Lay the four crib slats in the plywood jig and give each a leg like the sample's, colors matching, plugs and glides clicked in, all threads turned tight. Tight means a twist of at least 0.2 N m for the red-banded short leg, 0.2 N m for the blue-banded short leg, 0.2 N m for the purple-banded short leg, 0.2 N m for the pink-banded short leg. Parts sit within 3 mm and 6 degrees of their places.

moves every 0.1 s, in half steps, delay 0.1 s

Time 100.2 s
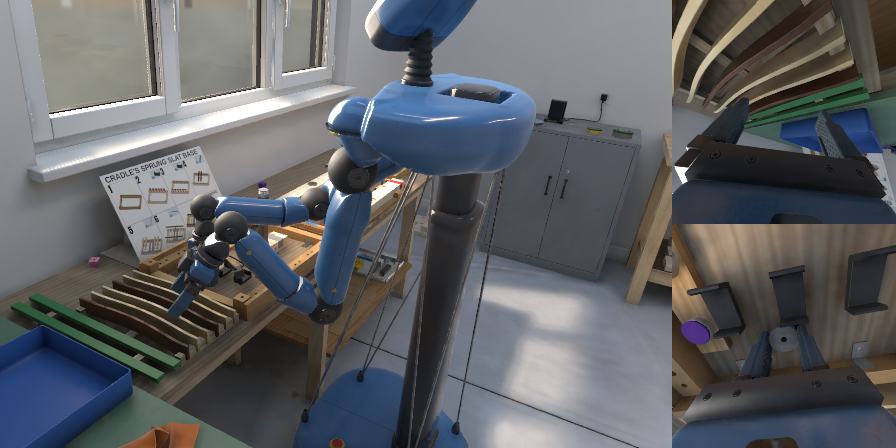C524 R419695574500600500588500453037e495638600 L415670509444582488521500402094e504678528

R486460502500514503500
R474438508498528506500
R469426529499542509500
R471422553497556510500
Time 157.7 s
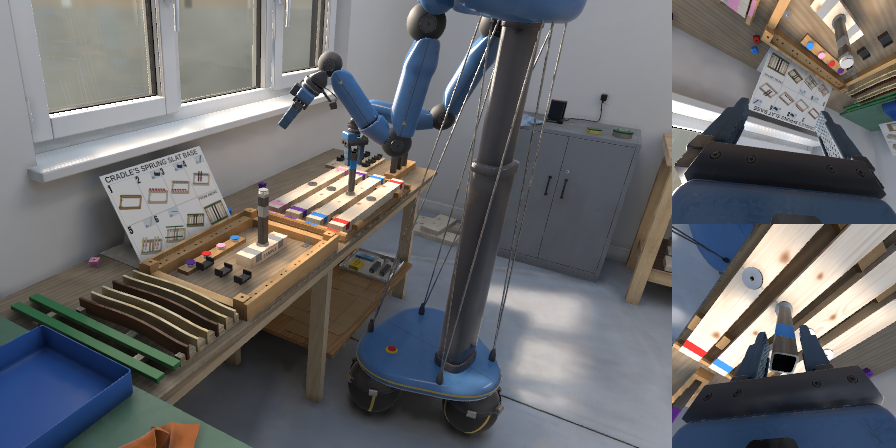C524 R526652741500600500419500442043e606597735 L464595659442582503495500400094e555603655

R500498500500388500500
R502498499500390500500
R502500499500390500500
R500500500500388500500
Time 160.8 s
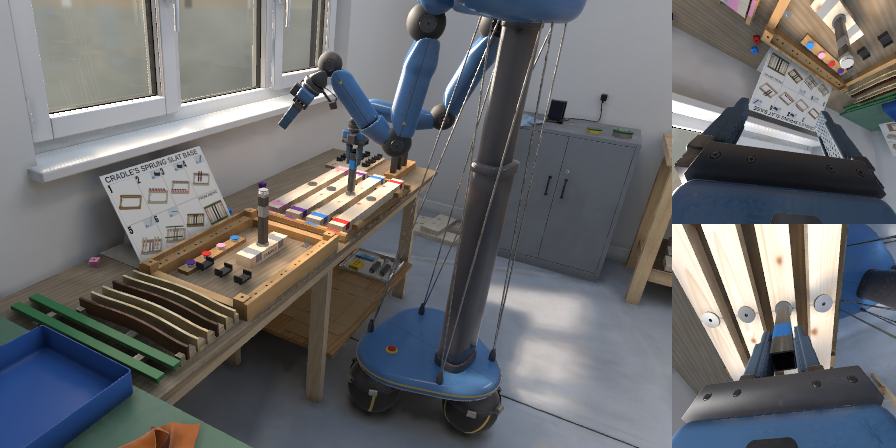C524 R527651740500600500590500457029e606597735 L464595659442582503495500400094e555603655

R502500499502610499500
R502500499500612500500
R503500501499612498500
R500500500499612498500
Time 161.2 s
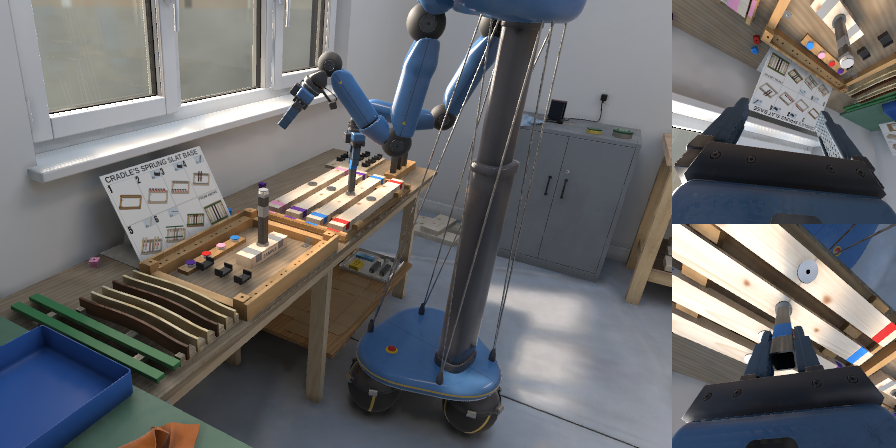C524 R527651740499600500526500404029e607597735 L464595659442582503495500400094e555603655

R502500499499612498500
R502500499500610500500
R502500499499612498500
R502500499499612498500
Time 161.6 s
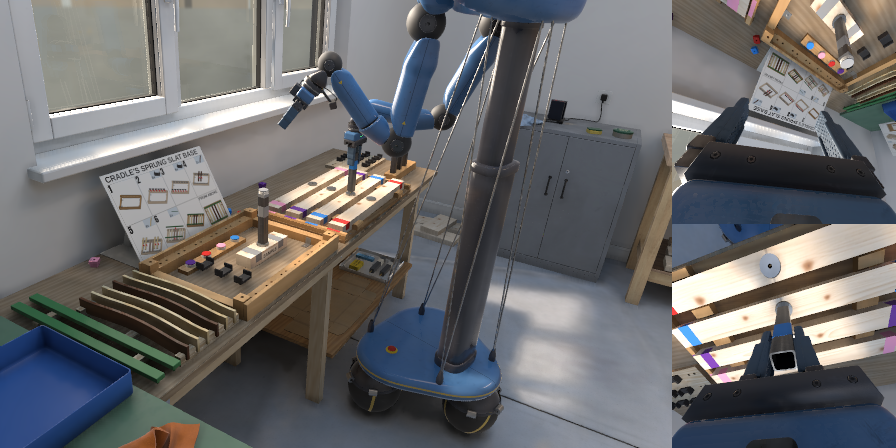C524 R527651741499600500445500417029e607597735 L464595659442582503495500400094e555603655

R502500499500612500500
R502500499500612500500
R502500499499612498500
R502500499500612500500
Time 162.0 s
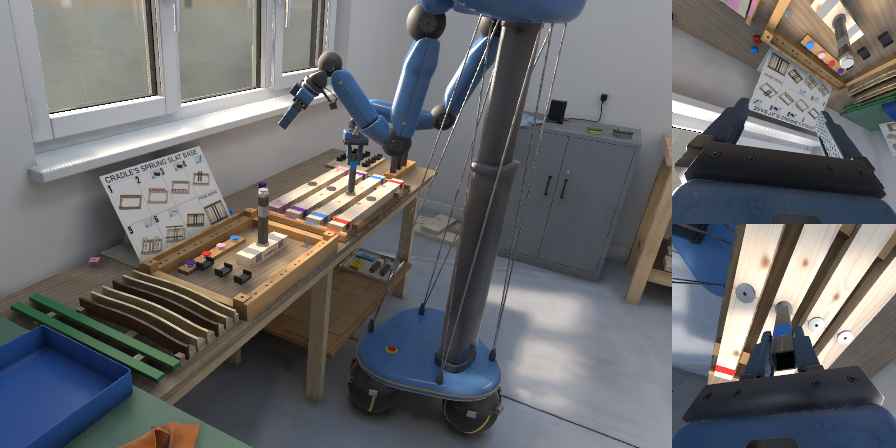C524 R527651741500600500400500498029e607597735 L464595659442582503495500400094e555603655

R502500499500612500500
R500500500498610501500
R500500500500612500500
R499500498500612500500
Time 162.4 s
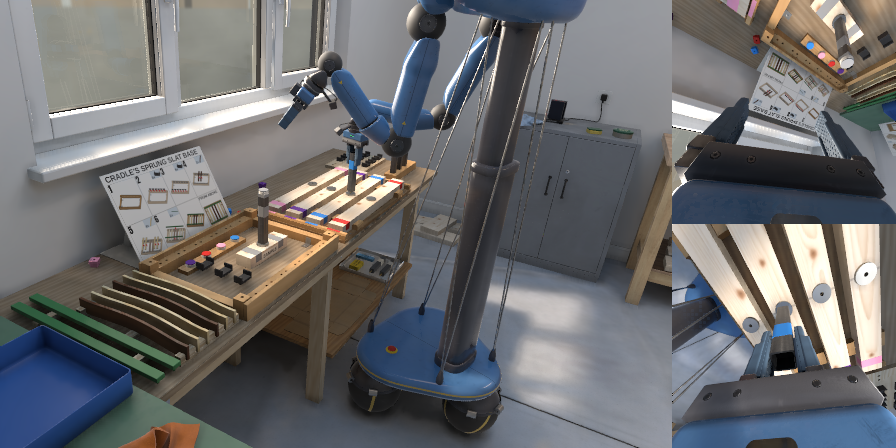C524 R527651741500600500433500574029e607597735 L464595659442582503495500400094e555603655

R500500500500604500514
R500500500500564500500
R500500500500522500500
hold
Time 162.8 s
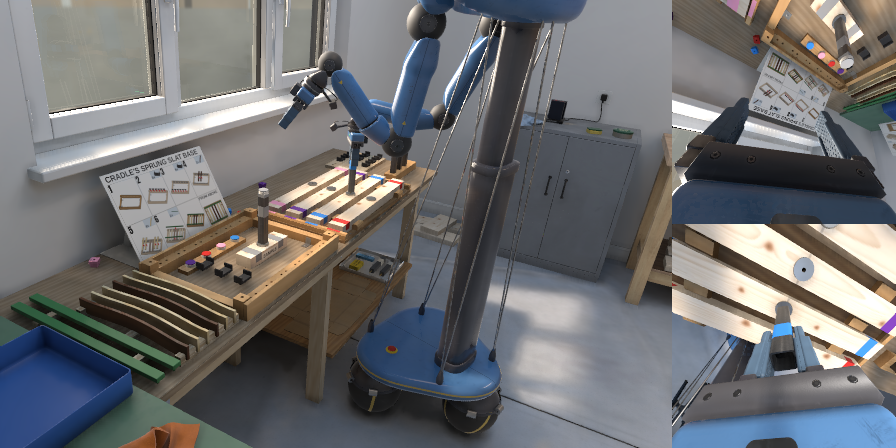C524 R527651741500600500486500599029e606597735 L464595659442582503495500400094e555603655

hold
hold
R502500499500492500500
R502500499500452500500
R500500500500410500500
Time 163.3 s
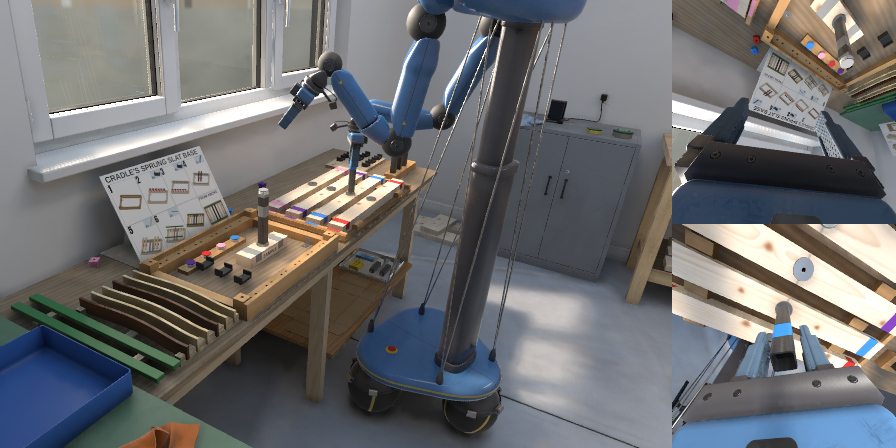C524 R527651741500600500485500599043e606597735 L464595659442582503495500400094e555603655

R500500500500392500500
R500498500500388500500
R500498500498388501500
R500500500498388501500
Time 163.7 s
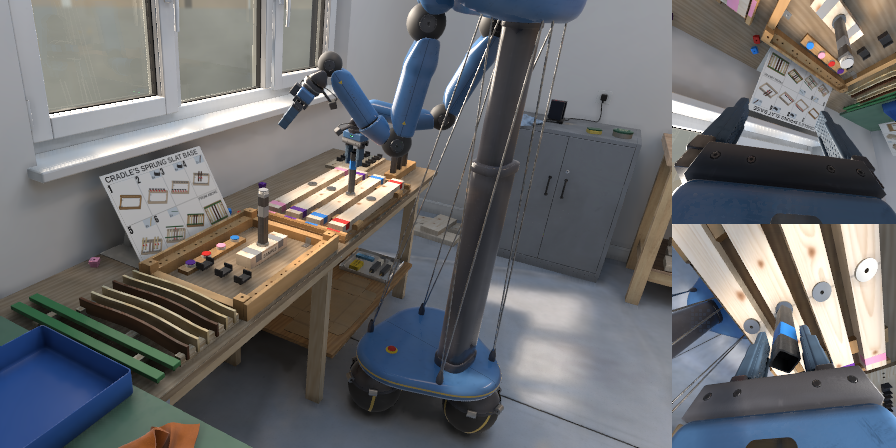C524 R527651741500600501421500561043e606597735 L464595659442582503495500400094e555603655

R500500500500388500500
R500500500500388500500
R500498500500390500500
R500500500500390500500
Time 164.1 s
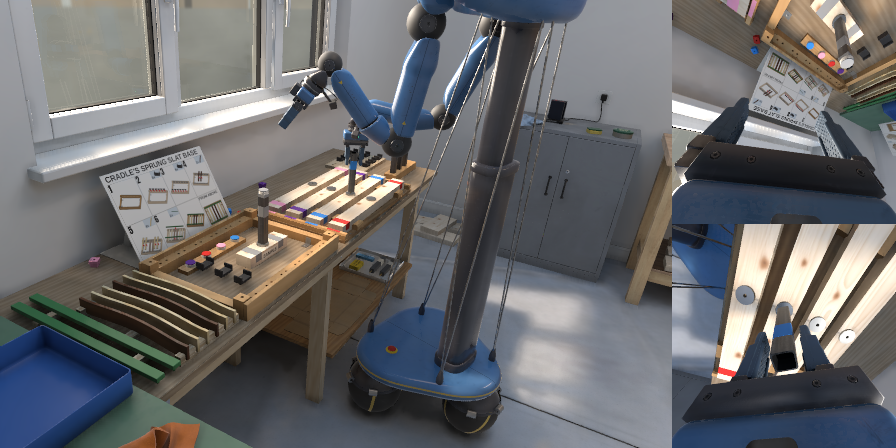C524 R527651741500600500402500480043e607597735 L464595659442582503495500400094e555603655

R500500500500388500500
R500500500500388500500
R500498500500388500500
R500498500500388500500
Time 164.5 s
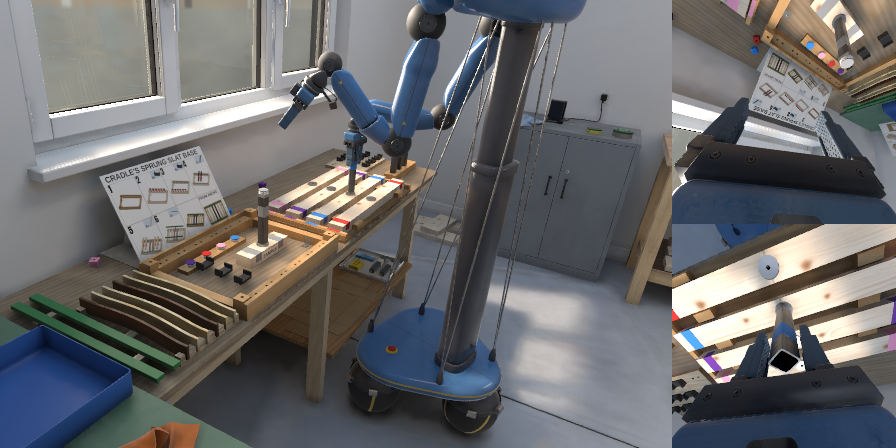C524 R527651741500600500450500413043e606597735 L464595659442582503495500400094e555603655

R500500500500388500500
R502500499500388500500
R502500499500388500500
R500500500500388500500
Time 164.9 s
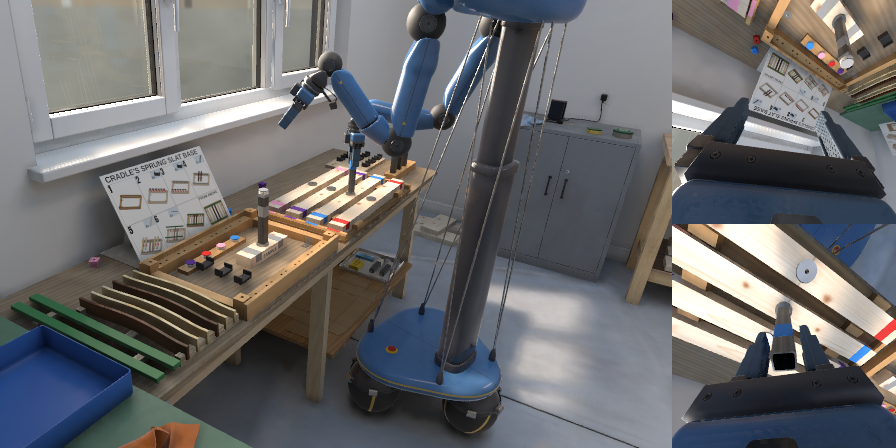C524 R527651740500600500533500406043e606597735 L464595659442582503495500400094e555603655

R500500500500388500500
R500498500500388500500
R500500500500388500500
R500500500500396500500
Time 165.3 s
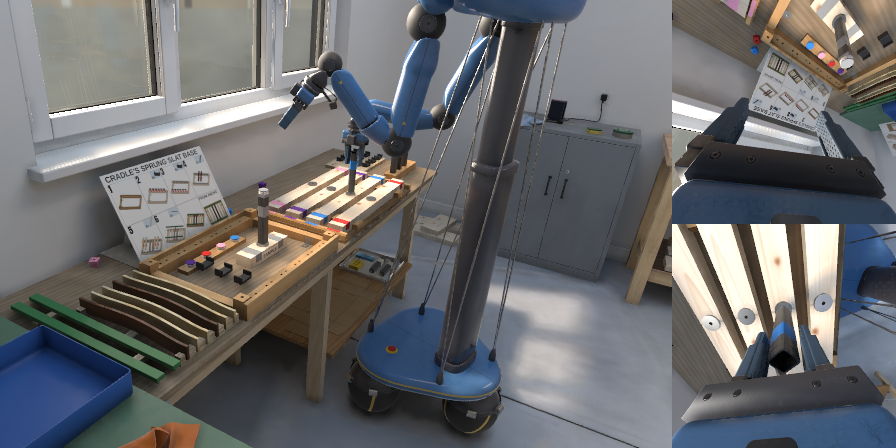C524 R527651740500600500593499464043e606597735 L464595659442582503495500400094e555603655

R502500499500436500500
hold
hold
R500498500500500500500
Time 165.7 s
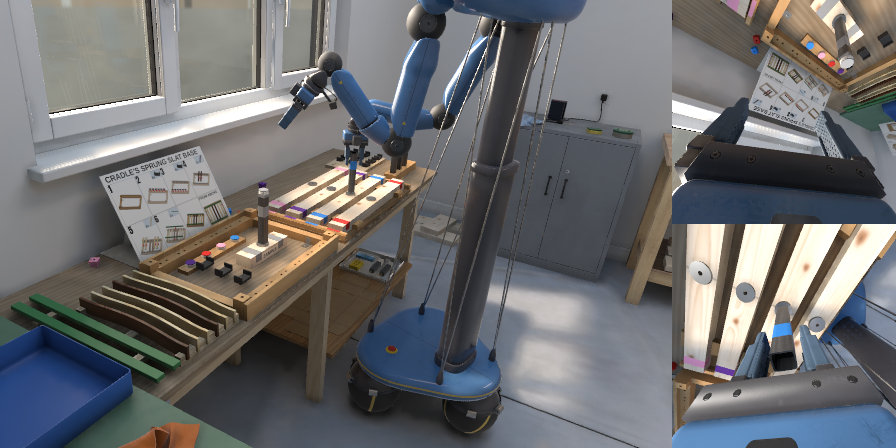C524 R527651740501600500599499513043e606597735 L464595659442582503495500400094e555603655

hold
hold
R500500500
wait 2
R500500500500500500460
R500500500500500500460
R500500500500500500460
hold
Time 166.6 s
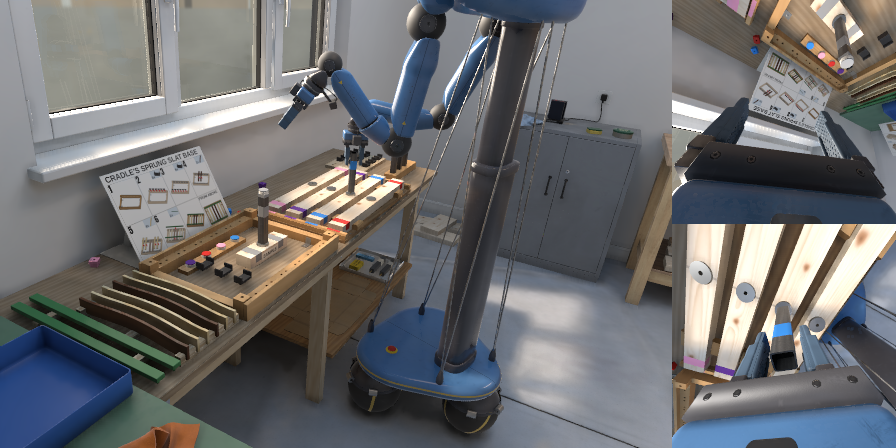C524 R527651740501600500599499513043e606597735 L464595659442582503495500400094e555603655

R500500500500500500465
hold
R500498500500508500500
R500500500500548500500
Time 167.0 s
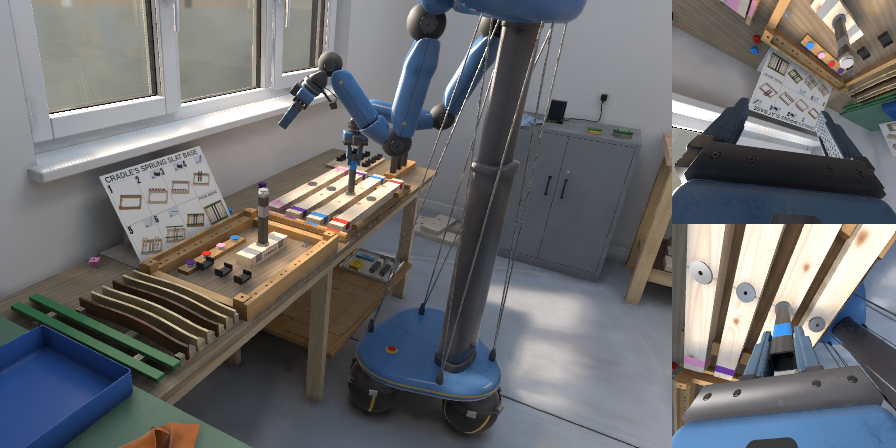C524 R527651740500600500599500512029e606597735 L464595659442582503495500400094e555603655

R500500500500590500500
R500500500500608500500
R501500502500610500500
R501500502500612500500
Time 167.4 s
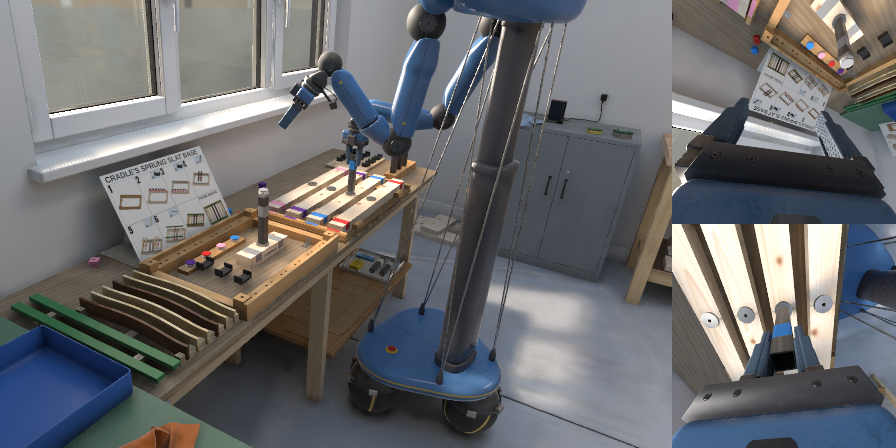C524 R527652740500600500590500457029e606597735 L464595659442582503495500400094e555603655

R500500500500612500500
R500500500500612500500
R500500500500612500500
R500500500500612500500
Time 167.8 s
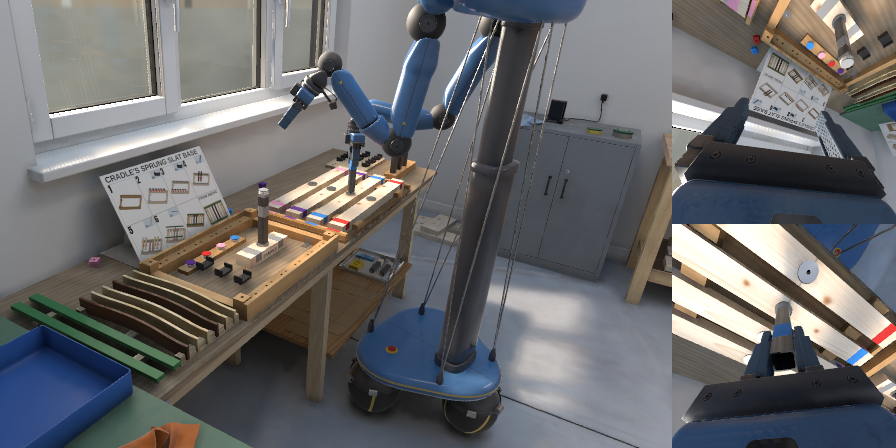C524 R527652741500600500516500401029e606597735 L464595659442582503495500400094e555603655

R502500499500612500500
R502500499500612500500
R500500500500612500500
R500500500500612500500
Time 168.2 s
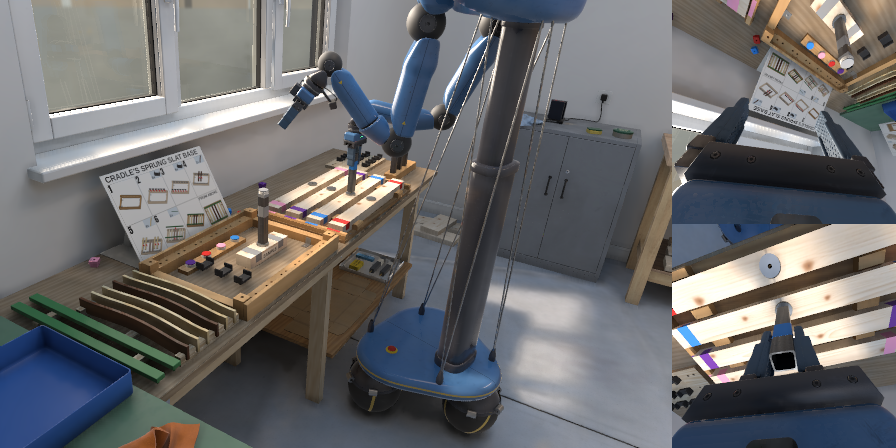C524 R527652741500600500436500423029e607597735 L464595659442582503495500400094e555603655

R500500500500612500500
R500500500500612500500
R500500500500612500500
R500500500500612500500
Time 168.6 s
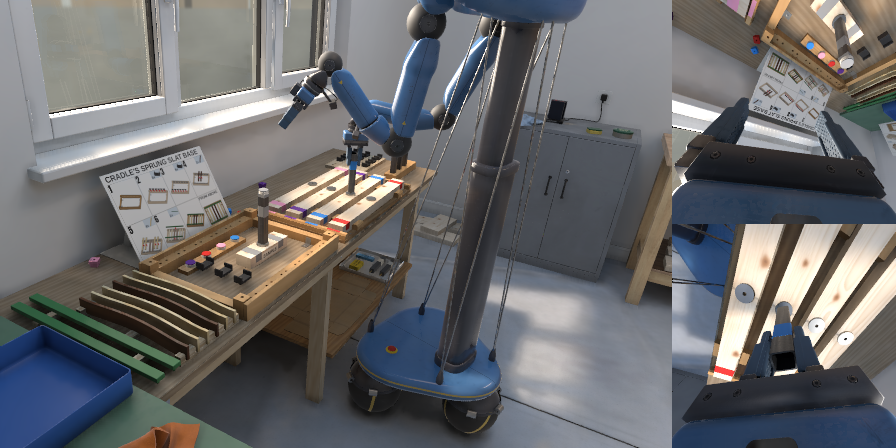C524 R527652741500600500400500498029e607597735 L464595659442582503495500400094e555603655

R500500500500612500500
R500500500500612500500
R500500500500610500500
R500500500500612500500
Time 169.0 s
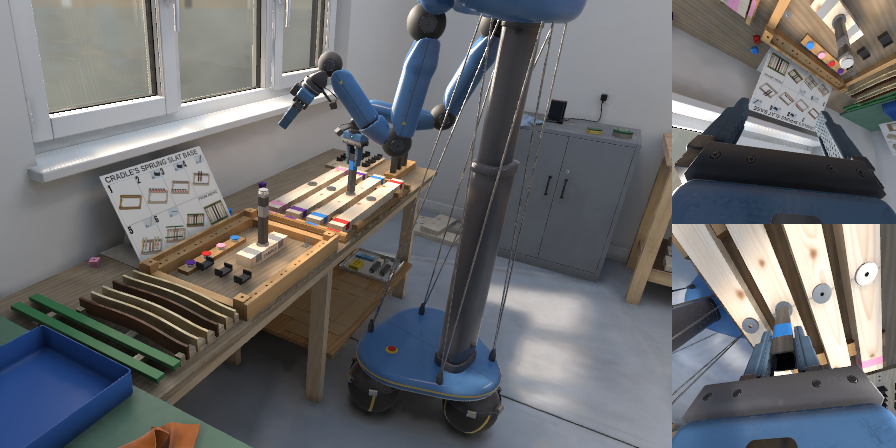C524 R527652741500600500433500574029e607597735 L464595659442582503495500400094e555603655

R500500500500604500514
R498500501500564500500
R498500501500522500500
hold
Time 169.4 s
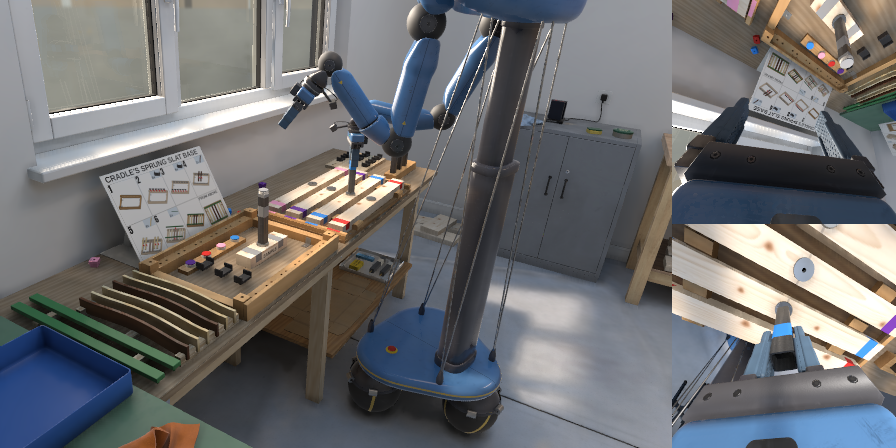C524 R527652741500600500486500599029e606597735 L464595659442582503495500400094e555603655

hold
hold
R502500499500492500500
R502498499500452500500
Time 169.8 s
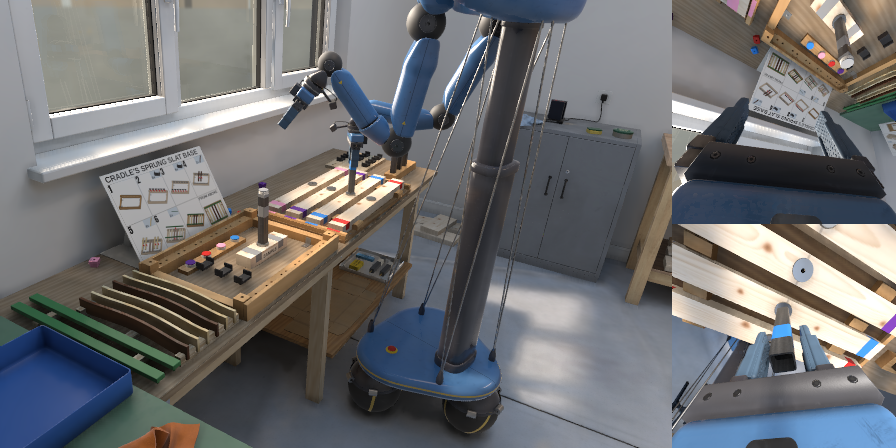C524 R526652741500600500486500599043e606597735 L464595659442582503495500400094e555603655

R502498499500410500500
R500500500500392500500
R500500500500388500500
R500500500500388500500
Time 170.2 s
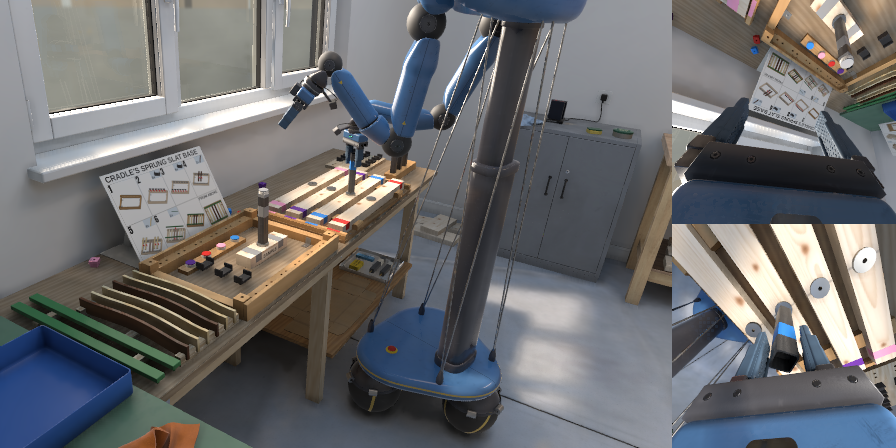C524 R527652741500600500428500569043e606597735 L464595659442582503495500400094e555603655

R500500500500388500500
R500500500500390500500
R500500500500390500500
R500498500500388500500
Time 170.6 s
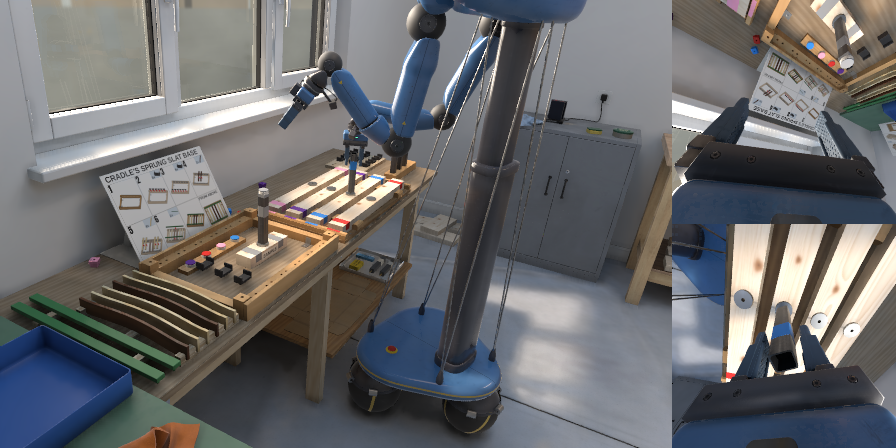C524 R527652741500600500400500502043e607597735 L464595659442582503495500400094e555603655

R500498500500388500500
R500500500500388500500
R500500500500388500500
R500500500500388500500
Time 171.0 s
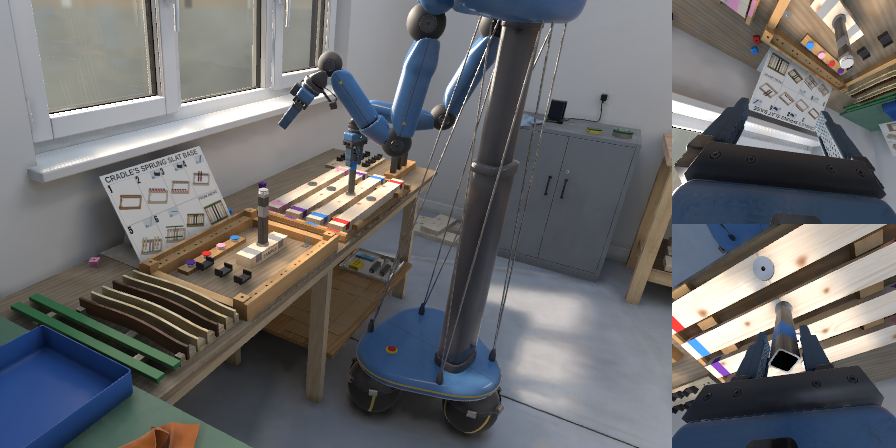C524 R527652741499600500442500419043e607597735 L464595659442582503495500400094e555603655

R500500500500388500500
R500500500502388499500
R502498499502388499500
R502498499500388500500
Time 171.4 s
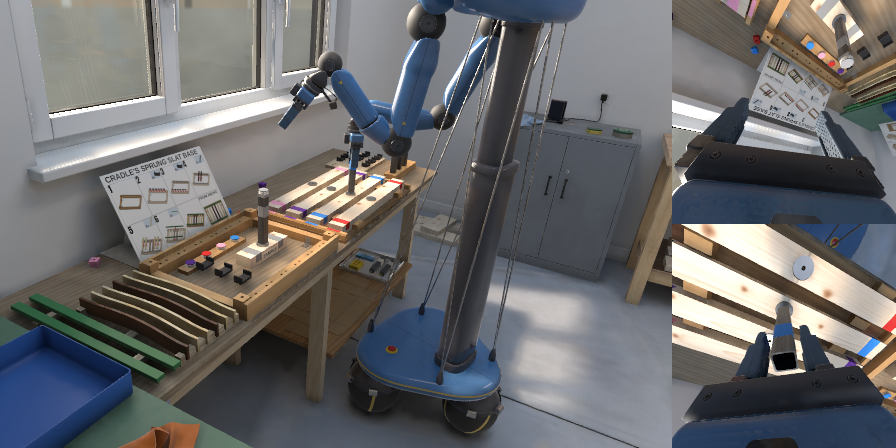C524 R527652741500600500523500403043e606597735 L464595659442582503495500400094e555603655

R500500500500388500500
R500500500500388500500
R500500500500388500500
R500500500500390500500
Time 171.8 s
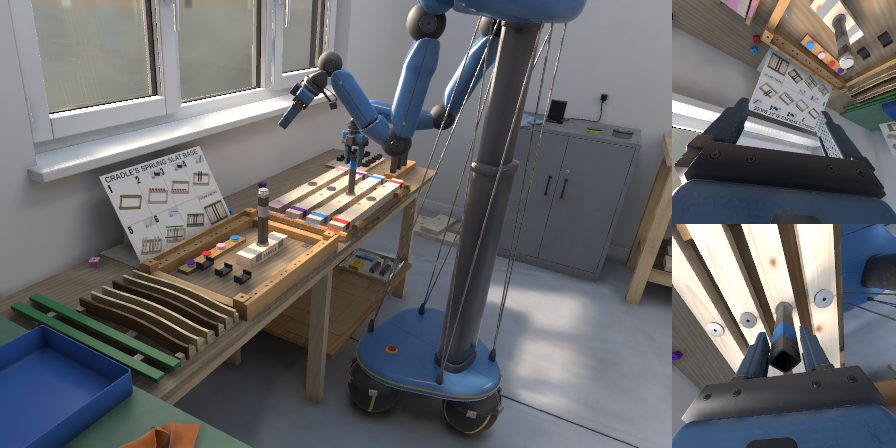C524 R527652741500600500589500454043e606597735 L464595659442582503495500400094e555603655

R500500500500396500500
R500498500500436500500
R500498500500478500500
hold
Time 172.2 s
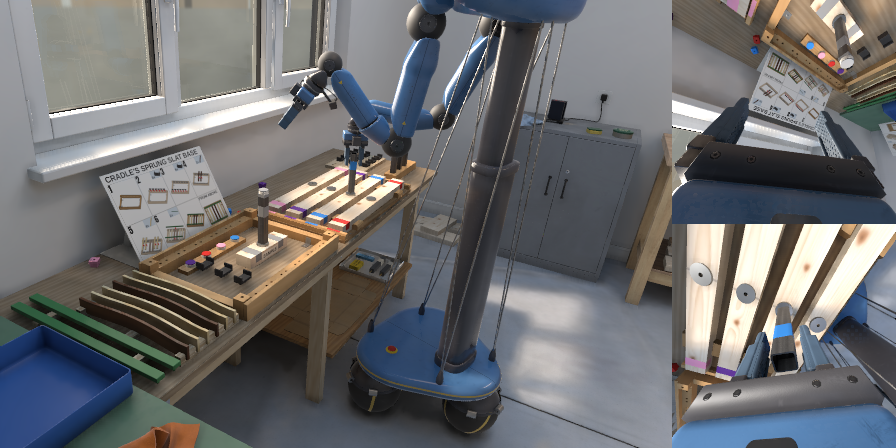C524 R526652741500600500599500512043e606597735 L464595659442582503495500400094e555603655

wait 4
R502500499500500500460
R502500499500500500460
R500500500500500500460
hold
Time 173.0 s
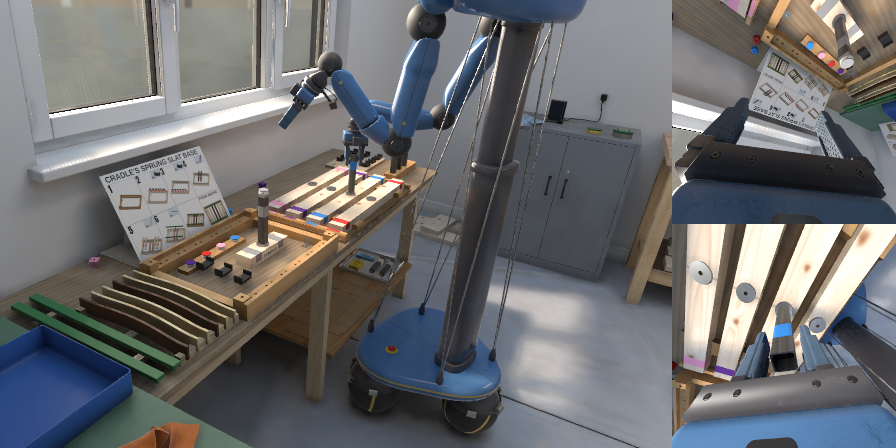C524 R527652741500600500599500513043e606597735 L464595659442582503495500400094e555603655

hold
R500500500500500500469
hold
hold
R500500500500526500500
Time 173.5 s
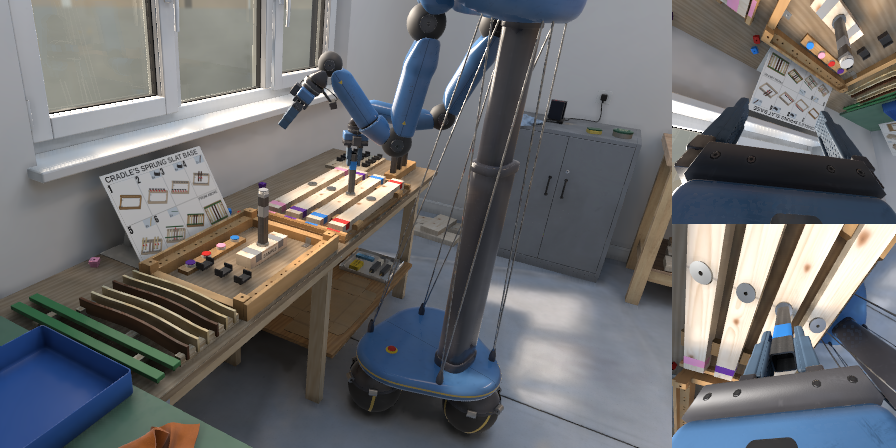C524 R527652741500600500599500513029e606597735 L464595659442582503495500400094e555603655

R500500500500572500500
R500500500500602500500
R500500500500610500500
R500500500500610500500
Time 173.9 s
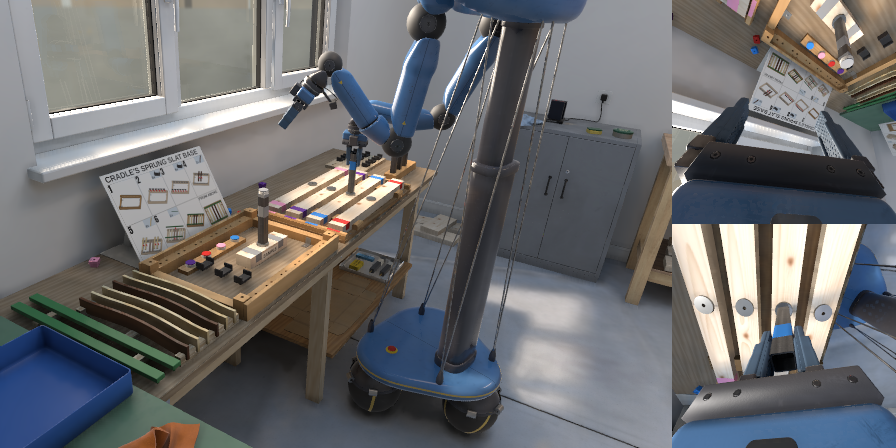C524 R527652741500600500594500467029e606597735 L464595659442582503495500400094e555603655

R500500500500612500500
R500500500500612500500
R500500500500612500500
R500500500500612500500
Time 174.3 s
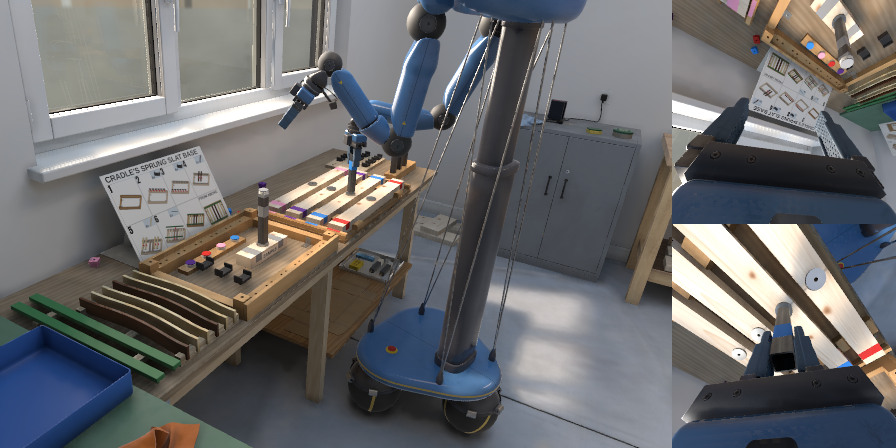C524 R527652741500600500537500407029e606597735 L464595659442582503495500400094e555603655

R500500500500612500500
R500500500500612500500
R500500500500612500500
R501500502500612500500
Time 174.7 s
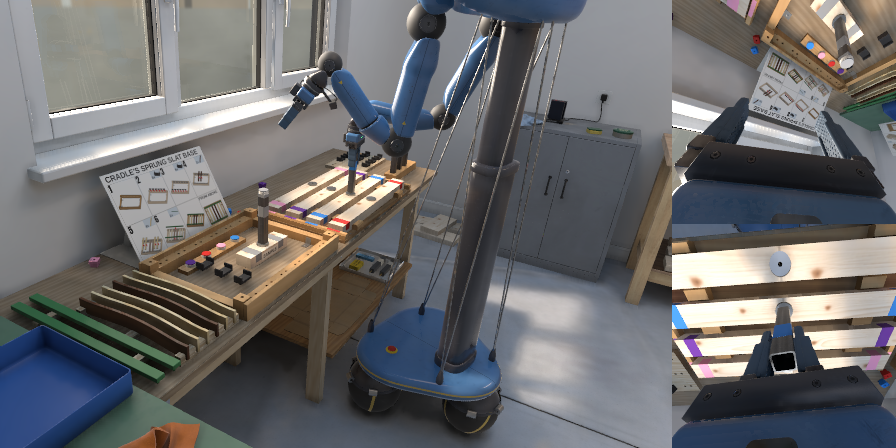C524 R527652741500600500464500407029e606597735 L464595659442582503495500400094e555603655

R501500502500612500500
R501500502500612500500
R501500502500612500500
R501500502500612500500
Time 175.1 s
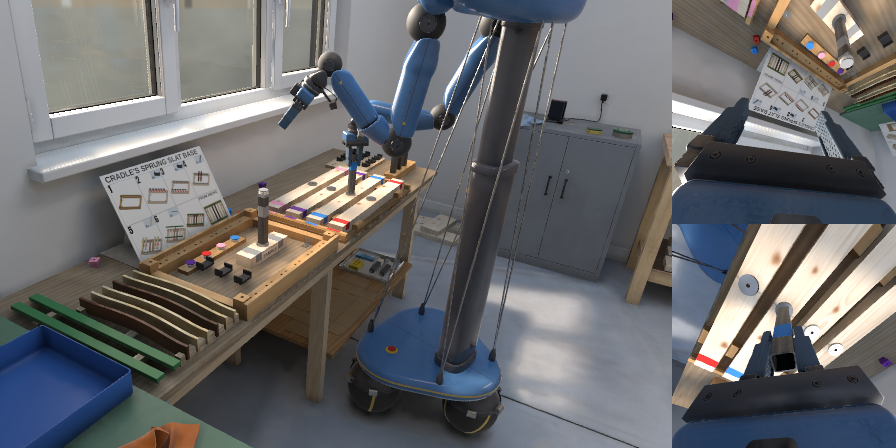C524 R527652741500600500403500476029e606597735 L464595659442582503495500400094e555603655

R503500501500612500500
R503500501500612500500
R503500501500612500500
R503500501500612500500
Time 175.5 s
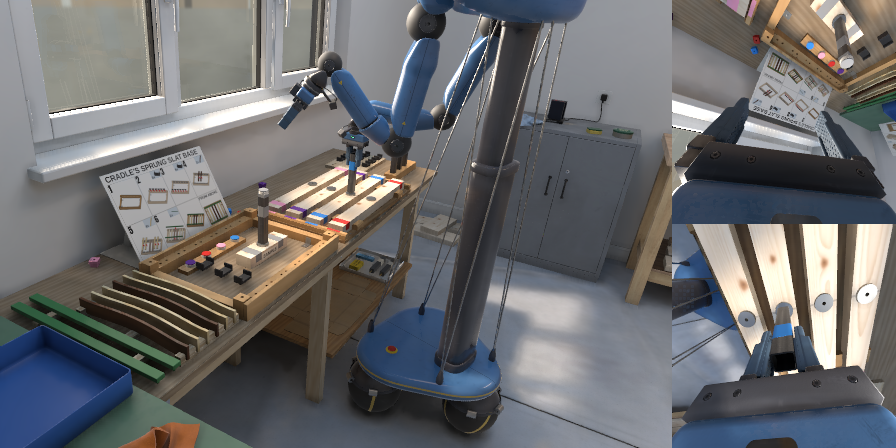C524 R527652741500600500413500549029e607597735 L464595659442582503495500400094e555603655

R503500501500612500500
R503500501500586500514
R503500501500540500500
R503500501500510500500
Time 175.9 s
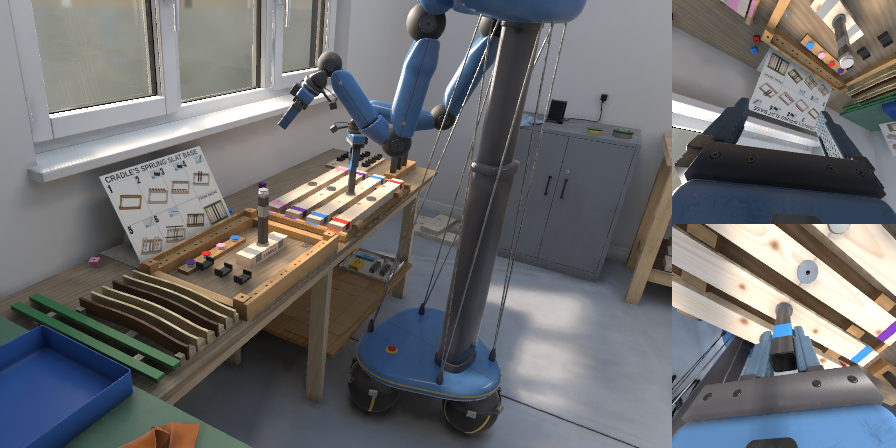C524 R527652741500600500483500599029e607597735 L464595659442582503495500400094e555603655

hold
hold
hold
R499500498500474500500
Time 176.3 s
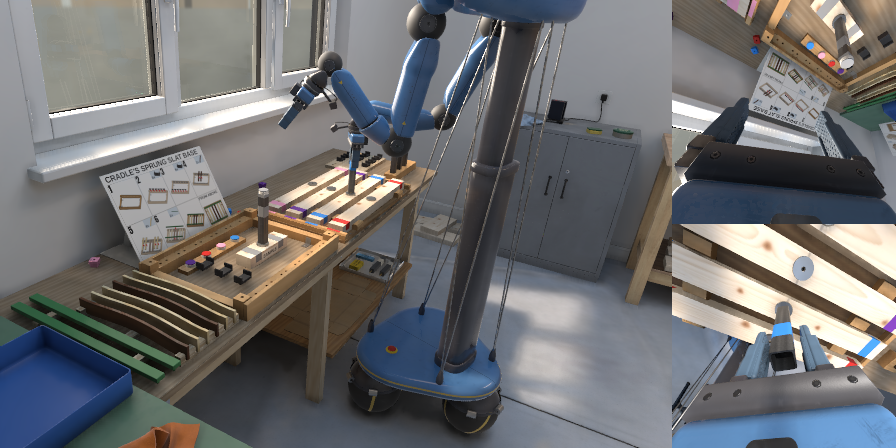C524 R527653741500600500488500599043e607597735 L464595659442582503495500400094e555603655

R499500498500428500500
R500498500500398500500
R500498500500390500500
R500500500500388500500
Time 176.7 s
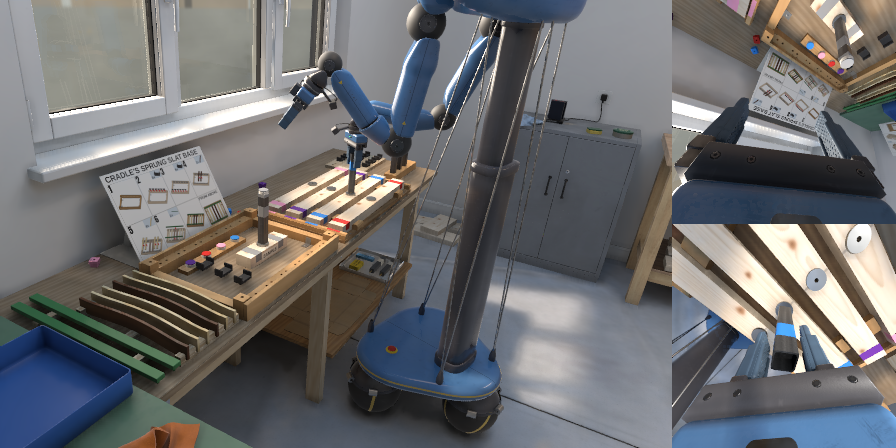C524 R527653741500600500453500588043e607597735 L464595659442582503495500400094e555603655

R500500500500388500500
R500500500500388500500
R500498500500388500500
R500498500500390500500
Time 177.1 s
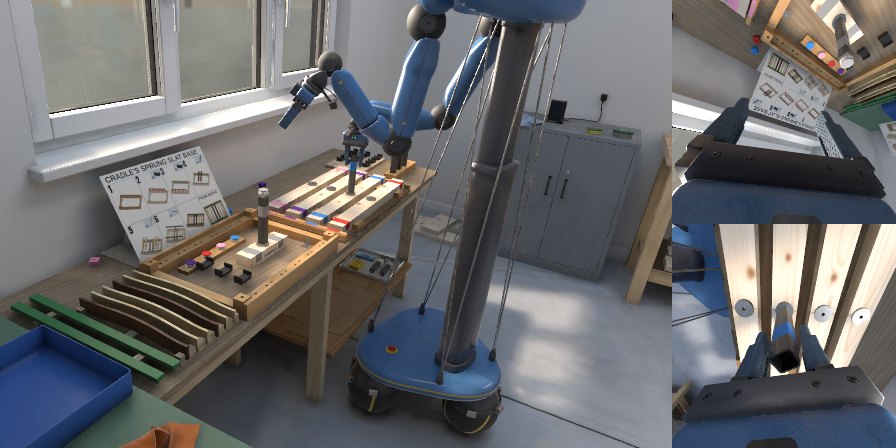C524 R527653741500600500403500523043e607597735 L464595659442582503495500400094e555603655

R500500500500388500500
R500500500500388500500
R500500500500388500500
R500500500500388500500
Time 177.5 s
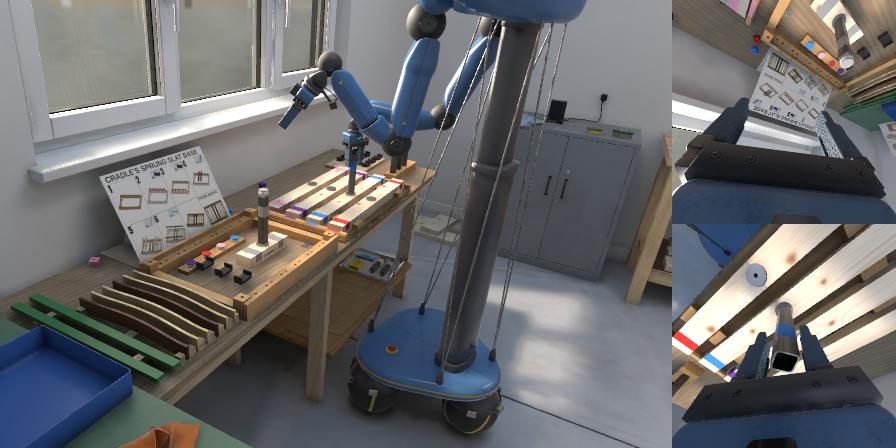C524 R527653741500600500419500442043e607597735 L464595659442582503495500400094e555603655

R502500499500388500500
R502498499500388500500
R500498500500388500500
R500500500500388500500
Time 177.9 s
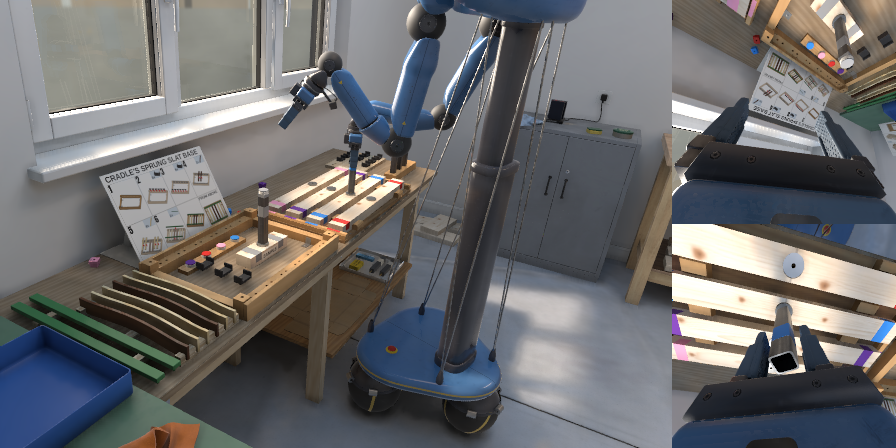C524 R527652740500600500502500400043e607597735 L464595659442582503495500400094e555603655

R501500502500388500500
R501500502500390500500
R500500500500390500500
R500500500500388500500
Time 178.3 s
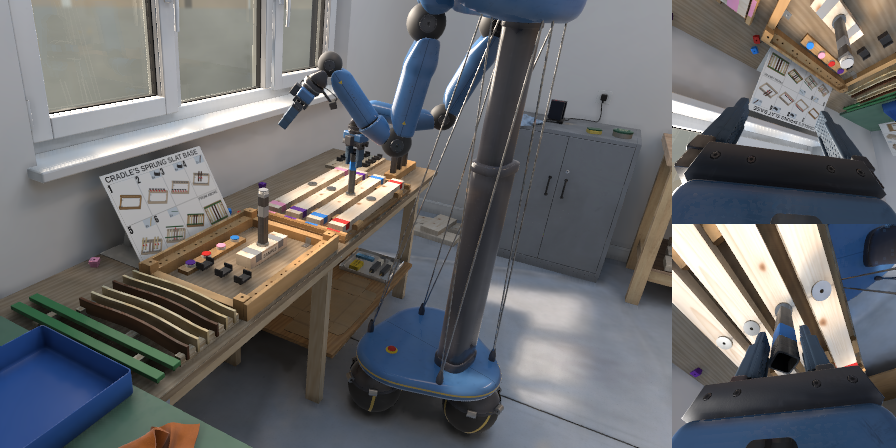C524 R527652741500600500577500436043e607597735 L464595659442582503495500400094e555603655

R500498500500388500500
R500498500500414500500
R500500500501458502500
hold
